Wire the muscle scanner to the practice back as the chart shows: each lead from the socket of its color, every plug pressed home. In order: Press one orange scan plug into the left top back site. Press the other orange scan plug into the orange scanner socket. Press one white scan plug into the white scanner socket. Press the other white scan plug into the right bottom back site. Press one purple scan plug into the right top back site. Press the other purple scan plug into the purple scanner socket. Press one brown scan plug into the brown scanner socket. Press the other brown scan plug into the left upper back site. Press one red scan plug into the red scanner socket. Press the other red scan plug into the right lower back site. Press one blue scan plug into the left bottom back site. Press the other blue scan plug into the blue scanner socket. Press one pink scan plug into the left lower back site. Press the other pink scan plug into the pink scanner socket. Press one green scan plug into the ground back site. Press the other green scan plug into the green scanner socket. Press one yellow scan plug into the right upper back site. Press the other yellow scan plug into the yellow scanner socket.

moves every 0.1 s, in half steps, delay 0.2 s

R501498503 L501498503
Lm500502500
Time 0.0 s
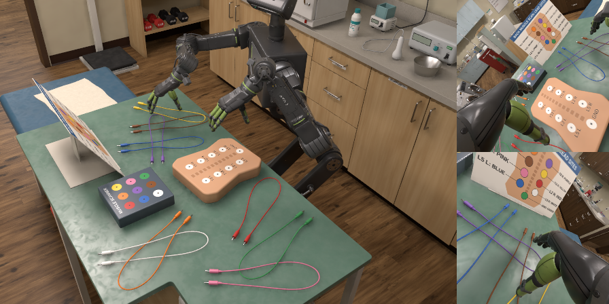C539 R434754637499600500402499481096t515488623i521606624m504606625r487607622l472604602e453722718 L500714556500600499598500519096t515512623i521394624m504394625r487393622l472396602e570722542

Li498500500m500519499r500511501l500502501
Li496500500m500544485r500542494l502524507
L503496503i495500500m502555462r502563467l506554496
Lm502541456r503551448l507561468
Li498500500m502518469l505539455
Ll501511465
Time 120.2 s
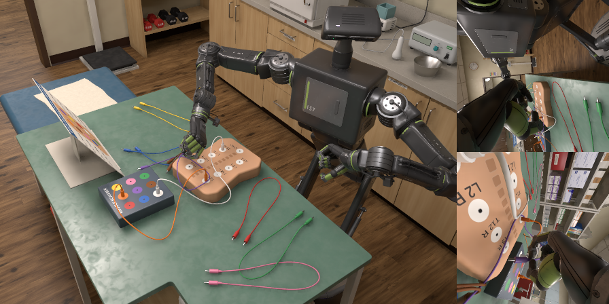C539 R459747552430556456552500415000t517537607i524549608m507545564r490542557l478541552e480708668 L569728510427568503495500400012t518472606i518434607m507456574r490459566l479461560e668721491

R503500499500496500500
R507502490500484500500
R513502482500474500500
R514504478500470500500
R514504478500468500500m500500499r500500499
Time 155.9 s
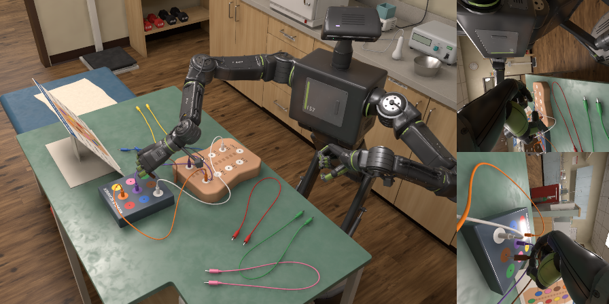C539 R428749534448574541438500421000t518540606i521550607m506546563r489543555l478542550e475693608 L569728510427568503495500400012t518472606i518434607m507456574r490459566l479461560e668721491

hold
hold
hold
hold
hold
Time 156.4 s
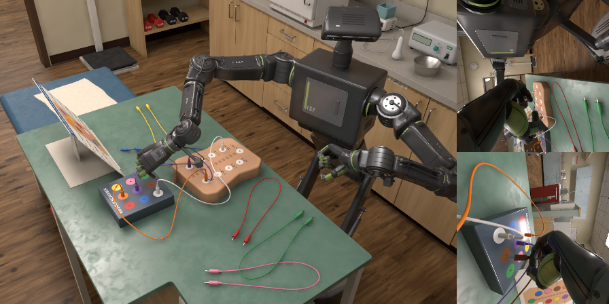C539 R428749534448574541438500421000t518540606i521550607m506546563r489543555l478542550e475693608 L569728510427568503495500400012t518472606i518434607m507456574r490459566l479461560e668721491

hold
hold
hold
hold
hold
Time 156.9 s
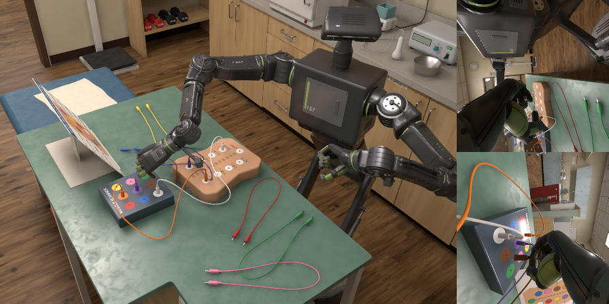C539 R428749534448574541438500421000t518540606i521550607m506546563r489543555l478542550e475693608 L569728510427568503495500400012t518472606i518434607m507456574r490459566l479461560e668721491

hold
hold
hold
hold
hold
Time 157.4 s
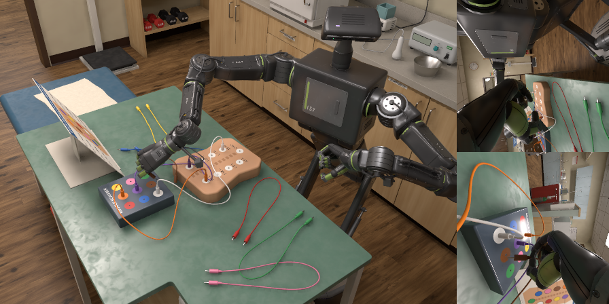C539 R428749534448574541438500421000t518540606i521550607m506546563r489543555l478542550e475693608 L569728510427568503495500400012t518472606i518434607m507456574r490459566l479461560e668721491

hold
hold
hold
hold
hold
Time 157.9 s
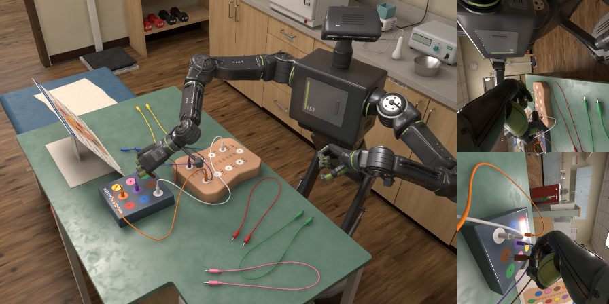C539 R428749534448574541438500421000t518540606i521550607m506546563r489543555l478542550e475693608 L569728510427568503495500400012t518472606i518434607m507456574r490459566l479461560e668721491

hold
hold
hold
hold
hold
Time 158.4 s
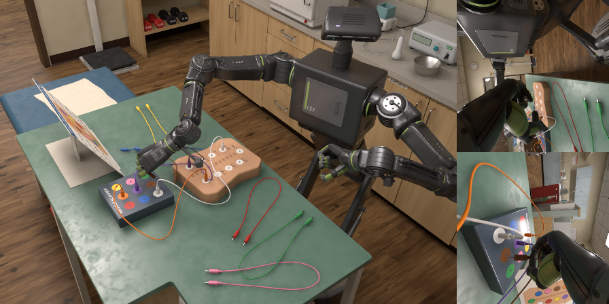C539 R428749534448574541438500421000t518540606i521550607m506546563r489543555l478542550e475693608 L569728510427568503495500400012t518472606i518434607m507456574r490459566l479461560e668721491

hold
hold
hold
hold
hold
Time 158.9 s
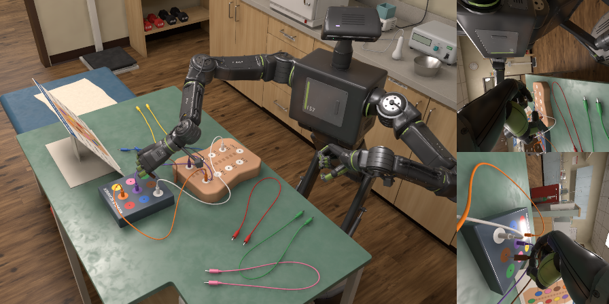C539 R428749534448574541438500421000t518540606i521550607m506546563r489543555l478542550e475693608 L569728510427568503495500400012t518472606i518434607m507456574r490459566l479461560e668721491

hold
hold
hold
hold
hold
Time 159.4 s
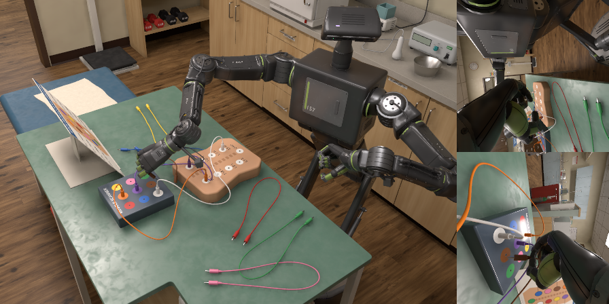C539 R428749534448574541438500421000t518540606i521550607m506546563r489543555l478542550e475693608 L569728510427568503495500400012t518472606i518434607m507456574r490459566l479461560e668721491

hold
hold
hold
hold
hold
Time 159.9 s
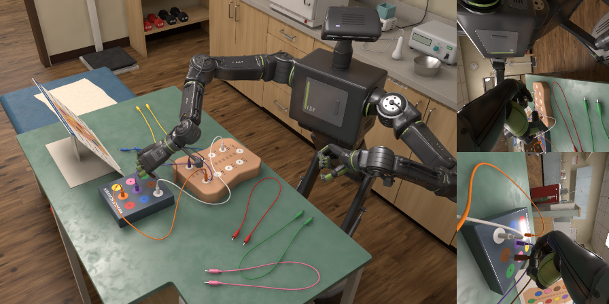C539 R428749534448574541438500421000t518540606i521550607m506546563r489543555l478542550e475693608 L569728510427568503495500400012t518472606i518434607m507456574r490459566l479461560e668721491

hold
R498498505496504509500
R494500508491510520500
R495502511491512524500
R496502509491512524500
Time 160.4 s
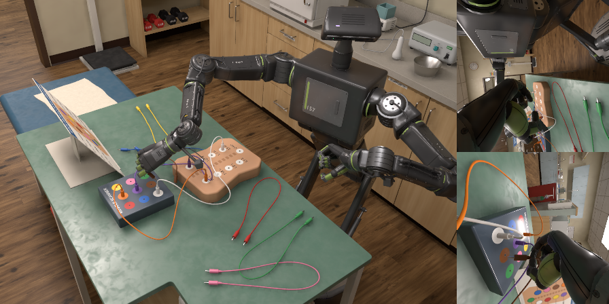C539 R427749535445573541436495423000t518540606i521550607m506546563r489543555l478542550e475693608 L569728510427568503495500400012t518472606i518434607m507456574r490459566l479461560e668721491

R496502509489510524500
R496502509489510524500
R498500505495506515500
hold
hold
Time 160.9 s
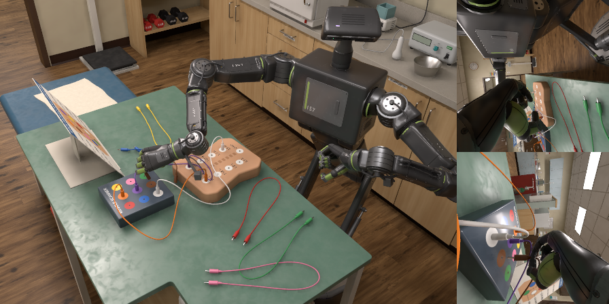C539 R425749537434563540432474431000t518540606i521550607m506546563r489543555l478542550e475696607 L569728510427568503495500400012t518472606i518434607m507456574r490459566l479461560e668721491

hold
hold
hold
hold
hold
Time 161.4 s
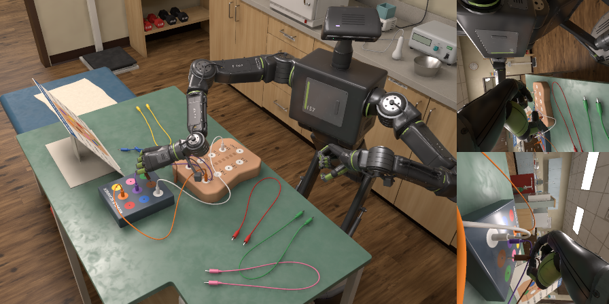C539 R425749536434563541433473431000t518540606i521550607m506546563r489543555l478542550e476697606 L569728510427568503495500400012t518472606i518434607m507456574r490459566l479461560e668721491

hold
hold
hold
hold
hold
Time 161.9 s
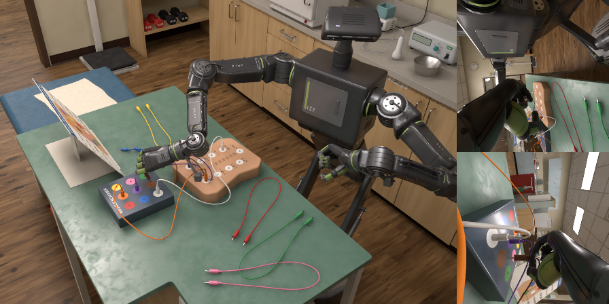C539 R425749536434563541433474431000t518540606i521550607m506546563r489543555l478542550e476697606 L569728510427568503495500400012t518472606i518434607m507456574r490459566l479461560e668721491

hold
hold
hold
hold
hold
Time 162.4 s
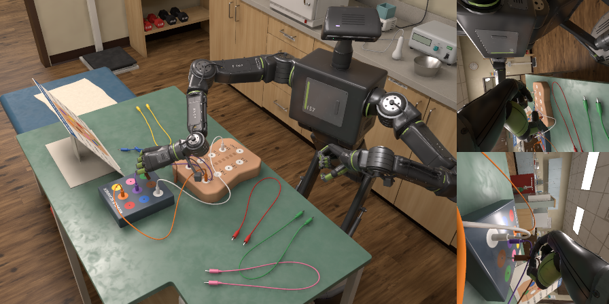C539 R425749536434563541433474431000t518540606i521550607m506546563r489543555l478542550e476697606 L569728510427568503495500400012t518472606i518434607m507456574r490459566l479461560e668721491

hold
hold
hold
hold
hold
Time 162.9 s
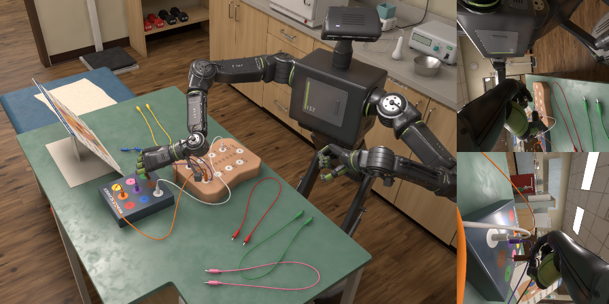C539 R425749536434563541433474431000t518540606i521550607m506546563r489543555l478542550e476697606 L569728510427568503495500400012t518472606i518434607m507456574r490459566l479461560e668721491

hold
hold
hold
hold
hold
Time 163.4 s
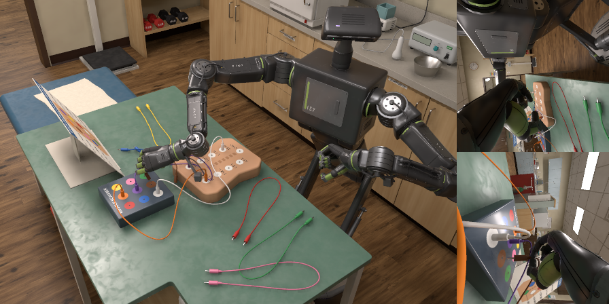C539 R425749536434563541433474431000t518540606i521550607m506546563r489543555l478542550e476697606 L569728510427568503495500400012t518472606i518434607m507456574r490459566l479461560e668721491

hold
hold
hold
hold
hold
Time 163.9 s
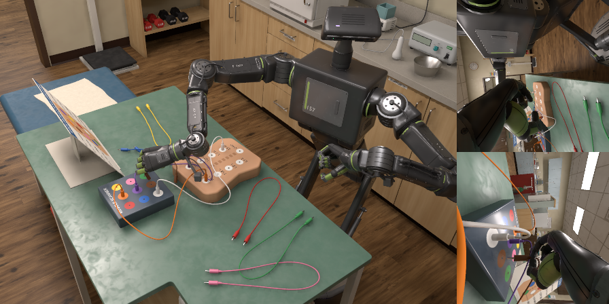C539 R425749536434563541433474431000t518540606i521550607m506546563r489543555l478542550e476697606 L569728510427568503495500400012t518472606i518434607m507456574r490459566l479461560e668721491

hold
hold
hold
hold
hold
hold
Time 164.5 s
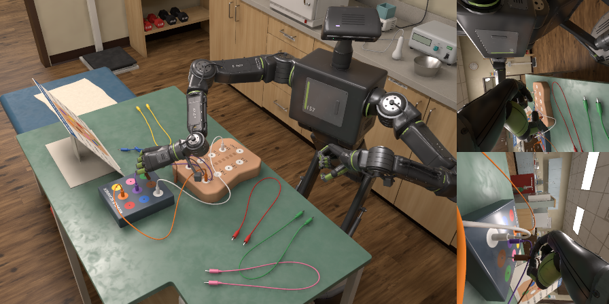C539 R425749537434563541433474431000t518540606i521550607m506546563r489543555l478542550e476697606 L569728510427568503495500400012t518472606i518434607m507456574r490459566l479461560e668721491

R507500503497502501500
R511504505497502503500
R505508504497502503500
R498508504
R497506503
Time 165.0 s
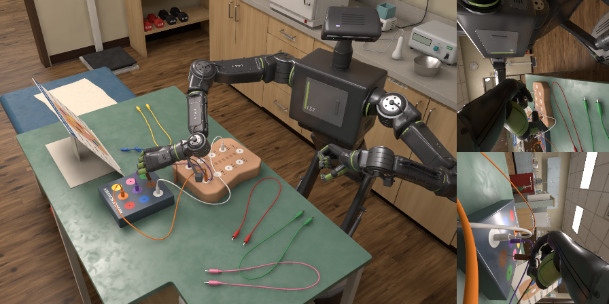C539 R426750537433563541432472432000t518540606i521550607m506546563r489543555l478542550e476697606 L569728510427568503495500400012t518472606i518434607m507456574r490459566l479461560e668721491

R497504503
R498506504
R504506502
R509502500
R512498497e504492491
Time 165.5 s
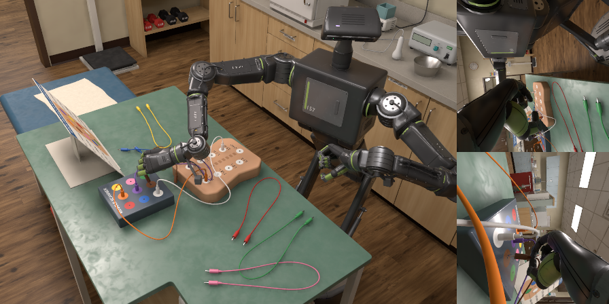C539 R426752537433563541432471433000t518540606i521550607m506546563r489543555l478542550e476699606 L569728510427568503495500400012t518472606i518434607m507456574r490459566l479461560e668721491

R515498496i500494497e504492491
R517502497t501508496i500493496
R518504495t501509495i500491495
R517506497503498497500t501510494i501490494
R512508499509494491500t502511493i502489493
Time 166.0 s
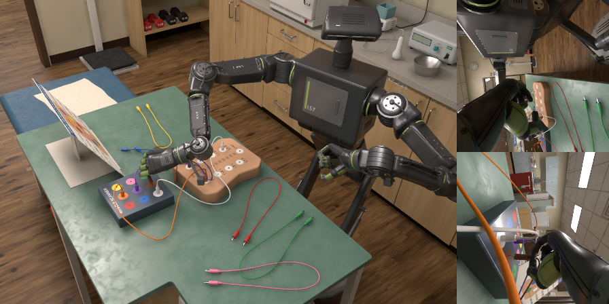C539 R428752536433562540432470433000t518540606i521550607m506546563r489543555l478542550e476698604 L570728510427568503495500400012t518472606i518434607m507456574r490459566l479461560e668721491

R506510501515490482500t502513492i502488492
R502512501518490480500
R501514503518490480500
R504514502519488478500
R503516503516488479500
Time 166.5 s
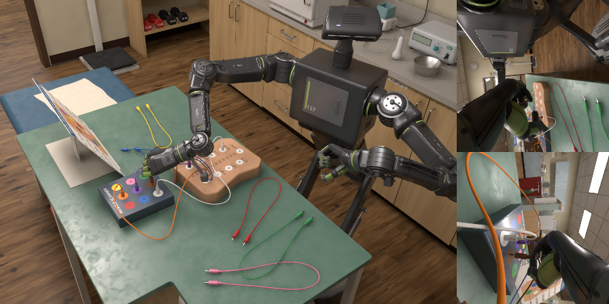C539 R430751535437565542433483427000t517540606i520550607m506546563r489543555l478542550e476696605 L570728510427568503495500400012t518472606i518434607m507456574r490459566l479461560e668721491

R503516503510492487500
hold
hold
R501502503503500497500
R500490504
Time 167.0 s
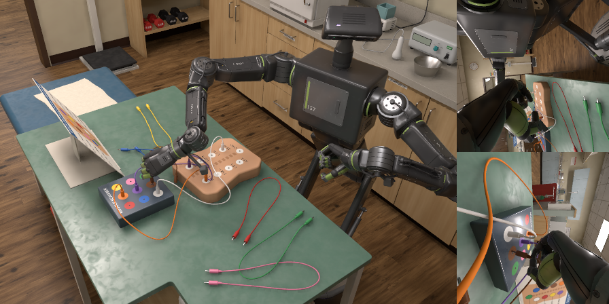C539 R430752535442568545438498422000t517540606i520550607m506546563r489543555l478542550e476695606 L570728510427568503495500400012t518472606i518434607m507456574r490459566l479461560e668721491

R498484505
R498480505t502511494i502490494
R499484506t501507496i501493496m500500499
R498488505t501505497i501494497
hold
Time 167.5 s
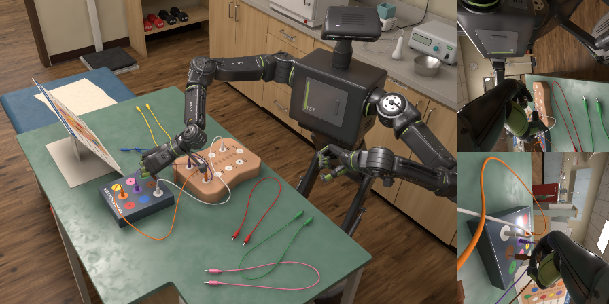C539 R430749535443568546438500422000t517540606i520550607m506546563r489543555l478542550e476693606 L569728510427568503495500400012t518472606i518434607m507456574r490459566l479461560e668721491

R498496504
Rt501506497
R501498503
R501498503497500503500m500500501e502494496
R497498503491506511500
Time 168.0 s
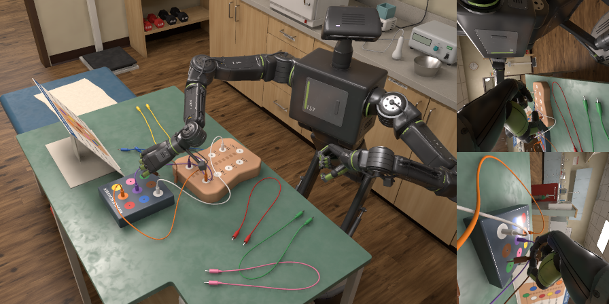C539 R429748536443568546438501422000t517540606i522549607m506546562r489543555l478542550e476693607 L569728510427568503495500400012t518472606i518434607m507456574r490459566l479461560e668721491

R491498505482512520500
R489502506478514523500
R489502506478514525500
R489504506478514525500
R491504505480514524500
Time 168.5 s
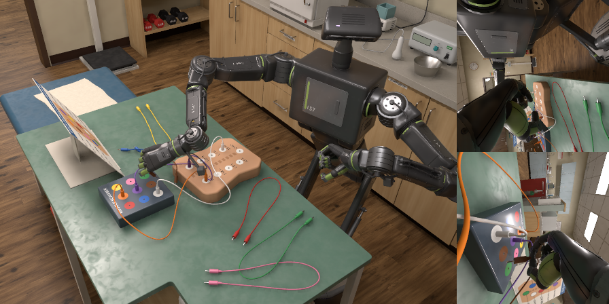C539 R427748536438566542433483427000t517540606i522549607m506546563r489543555l478542550e476694607 L570728510427568503495500400012t518472606i518434607m507456574r490459566l479461560e668721491

R496502505487508514500
R499500502496502505500
hold
hold
R499504502
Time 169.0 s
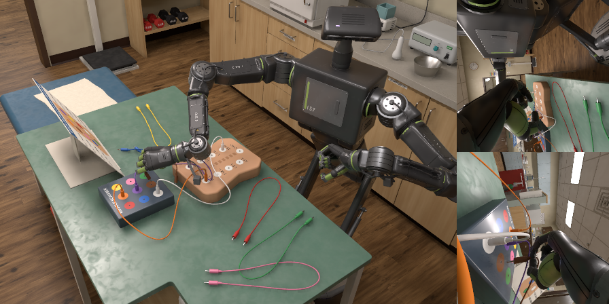C539 R425749537431561539431463438000t517540606i522549607m506546563r489543555l478542550e476698605 L569728510427568503495500400012t518472606i518434607m507456574r490459566l479461560e668721491

R497508501
R497508501
R499504502
hold
R501498503
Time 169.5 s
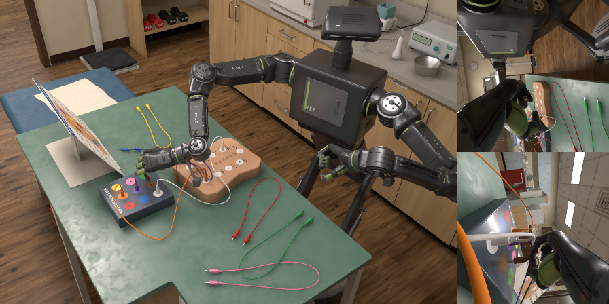C539 R425751536431561539431463437000t517540606i522549607m506546563r489543555l478542550e476699604 L569728510427568503495500400012t518472606i518434607m507456574r490459566l479461560e668721491

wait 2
R503498503496504505500
R504496506490506507500
R504498506
hold
R501502503499500502500
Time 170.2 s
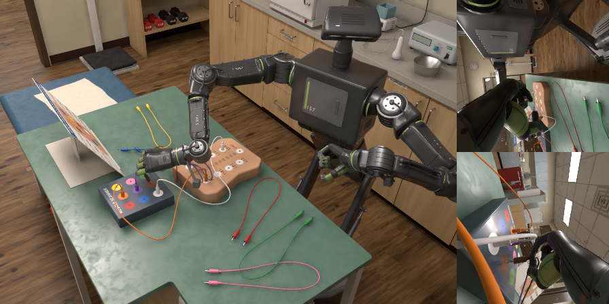C539 R425751537431561539431459440000t517540606i522549607m506546563r489543555l478542550e476700604 L569728510427568503495500400012t518472606i518434607m507456574r490459566l479461560e668721491

R501504503
R501506503e502498495
R502504501
R507500499
R514500498
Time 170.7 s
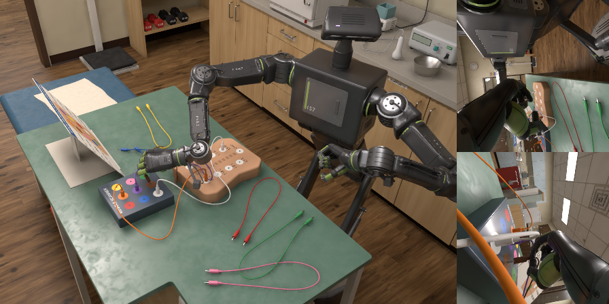C539 R425752537430560538431458441000t517540606i522549607m506546563r489543555l478542550e476700604 L569728510427568503495500400012t518472606i518434607m507456574r490459566l479461560e668721491

R517502497i499494496
R517504497t501508496i499493495
R517504497t502509495i500492495
R517504497503500497500t502506497i500495497m500499501r500500501l501500501
R512506497509494489500t502505497m500499502r500499502l501500502
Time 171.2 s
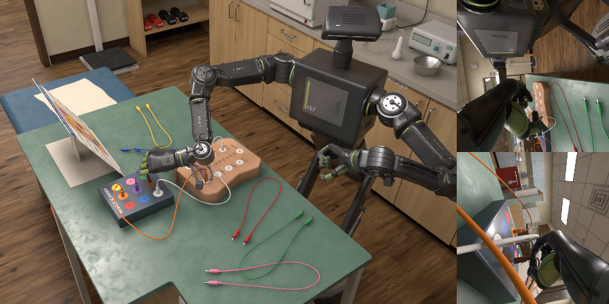C539 R428752536430560538431457441000t517540606i521549607m506546563r489543555l478542550e477700603 L570728510427568503495500400012t518472606i518434607m507456574r490459566l479461560e668721491

R504504500515488482500t502506497i501494496m500499503r500499503l501499503
R501502503518488480500t501504498i499496498
R501502503521488479500m500499503r500499503l501499502
R499502502521486479500l500499502
R499504502518486480500i501495497e499484506
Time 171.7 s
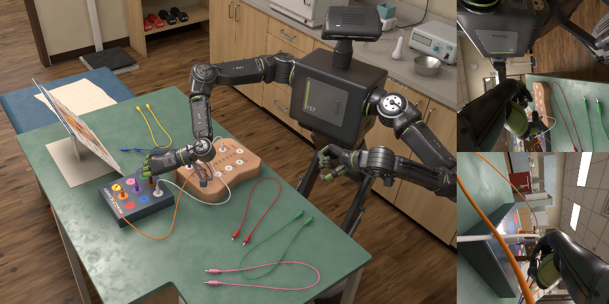C539 R430753535434564540431471433000t516540606i519550607m507544566r490542558l478541553e476699604 L569728510427568503495500400012t518472606i518434607m507456574r490459566l479461560e668721491

R499504502518488480500t502506497i501494497
R501504503518488480500
R501504503512492488500i501493496r500500499l501501499
R501504503504496495500t502507496m500501499
Rt502508496i501492495r500501499
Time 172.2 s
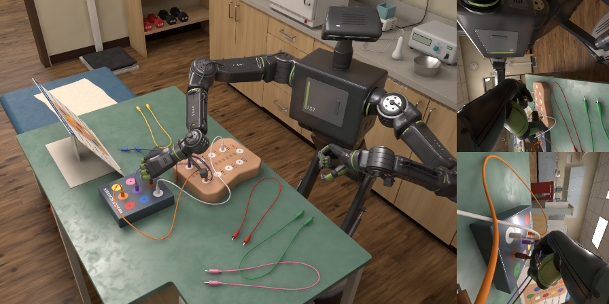C539 R430753535442568545437497422000t516540606i519550607m507543568r490541560l478540555e476695605 L570728510427568503495500400012t518472606i518434607m507456574r490459566l479461560e668721491

Ri500493496
Ri500492495
R500506504t502506497i501494497
R498508504m500500501r500499501l500500501
R498512504t502507497
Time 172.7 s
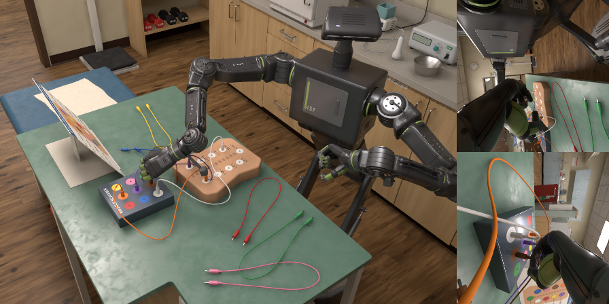C539 R430753535442568545438500421000t516540606i520550607m507544567r490542559l479541554e476695605 L570728510427568503495500400012t518472606i518434607m507456574r490459566l479461560e668721491

R498514504i501493496
R498518504t502504498i501496498m500500501
R501520503m500499502r500500501l501499501
Ri500495498
R502512505t501505498i500495498
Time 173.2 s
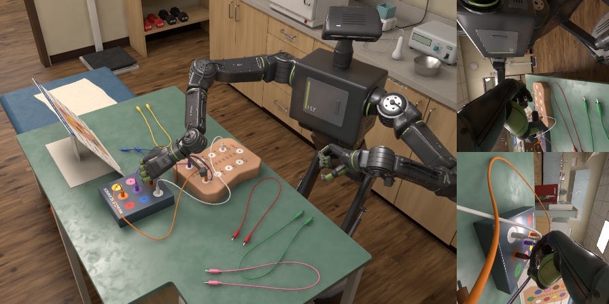C539 R430754535442568545438499421000t517540606i521550607m507544568r490541560l478541555e476696605 L570728510427568503495500400012t518472606i518434607m507456574r490459566l479461560e668721491

Rt501506498i500494497
hold
Rt502507497
R503506503t501503498i498498498m500500501r500500501l500500501
R503498503t500495501i496508500m500500503r500500502l500500502
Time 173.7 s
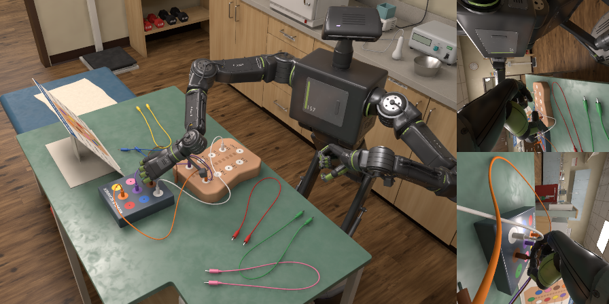C539 R430755535442568545438499421000t517540606i522549607m507543569r490541561l479540556e476696605 L570728510427568503495500400012t518472606i518434607m507456574r490459566l479461560e668721491

Rt500490501i496515501m500500505r500499504l500500503
R501496503t501489501i497515501l500500502
Rt501491501r500500502l500500502
Rt500497500i499503500r500500501
hold
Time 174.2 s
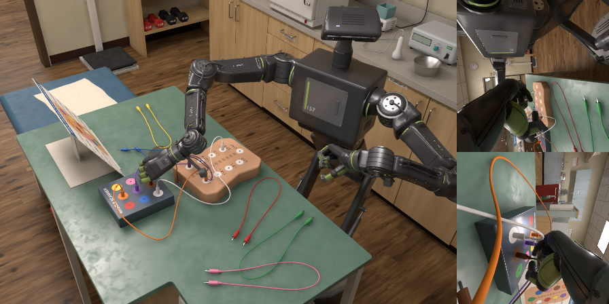C539 R430755535443568545438500421006t517531606i518563607m507543574r490540565l478539559e476696605 L569728510427568503495500400012t518472606i518434607m507456574r490459566l479461560e668721491

hold
R513478491
R527454484t500503499i500497499m500500499r500500499l501500499
R531426499493500490500t501500500i500499500m499500500r500501500l501500500e500460513
R529412524485500480500t501503499i501497499m500500499r500500499l500500499e491452553
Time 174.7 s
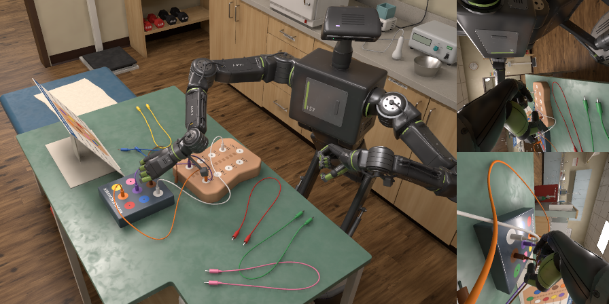C539 R432752533442568545438500421011t517528606i517566608m507543574r490540566l478539560e476695605 L569728510427568503495500400012t518472606i518434607m507456574r490459566l479461560e668721491

R522422563477498470500t500500501i500500501m500500501r500500501l500500501
R518450592472496461500
R514478605469496457500
R515504603469496457500t500499500
R513538592470496455500
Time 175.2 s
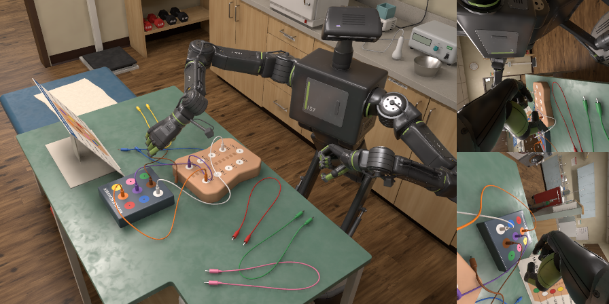C539 R439735546461588529440500420008t517530607i518564608m506543574r490540566l479539560e473687625 L570728510427568503495500400012t518472606i518434607m507456574r490459566l479461560e668721491

R513564578472496456500
R509578557476498465500
R506580536481498474500
R505568518490500484500e508514521
R504548506496500494500
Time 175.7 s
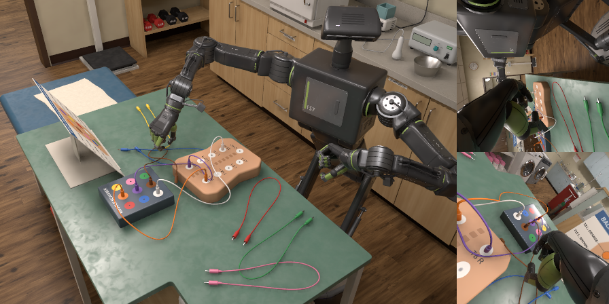C539 R443750566495600504443500418009t517529606i518564608m506543575r490540566l479539560e476698657 L569728510427568503495500400012t518472606i518434607m507456574r490459566l479461560e668721491

R502524501
hold
hold
hold
hold
hold
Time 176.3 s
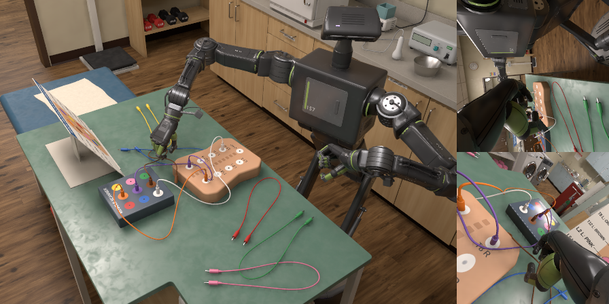C539 R444759567500600501444501417009t517529606i518564608m506543575r490540566l479539560e477700660 L569728510427568503495500400012t518472606i518434607m507456574r490459566l479461560e668721491

R503496499
hold
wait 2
R494510499
R486524498
R482528496
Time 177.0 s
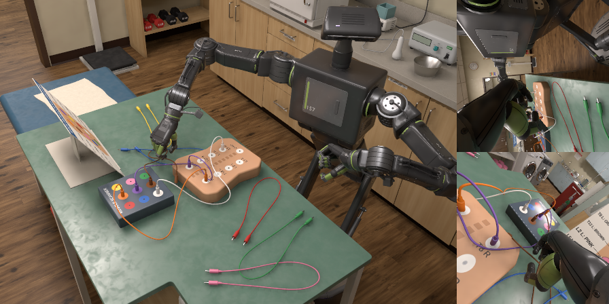C539 R443759567500600500444500417009t517529606i518564608m506543575r490540566l479539560e477700660 L569728510427568503495500400012t518472606i518434607m507456574r490459566l479461560e668721491

R485522495497500501500
R488518497
R491512500
R496506500
R498502499
